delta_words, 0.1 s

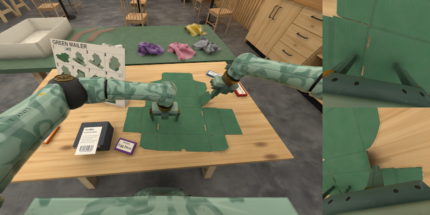R 271 462 420, -23 97 10, 97 23 -2, 0. L 17 516 314, 0 100 9, 100 0 -1, 110. Base. Head 0 53. Camera 531, 0 80 60, 100 0 0

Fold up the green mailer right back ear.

R left 31 away 1 L left 1 down 10 tipaway 0 open 1 B500500500 E499500
